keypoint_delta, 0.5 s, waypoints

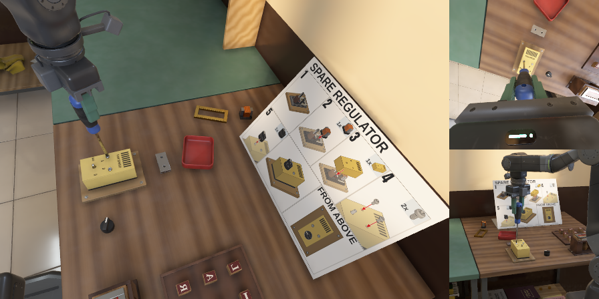R -215 393 354, 0 100 0, 73 0 -69, 32. Camera 1363, 10 81 58, 99 -12 0

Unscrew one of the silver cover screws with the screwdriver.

R500495501517500501483500498
